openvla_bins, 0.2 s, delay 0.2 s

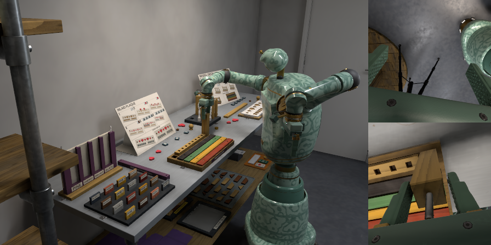R 137 -40 2051, -1 94 35, 52 -29 80, 51. L 435 103 1346, -1 94 34, 2 -34 94, 110. Base. Camera 839, 0 -94 -35

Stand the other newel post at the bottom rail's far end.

128 101 119 128 129 128 117 128 128 128 128 128 128 255 128 128 128
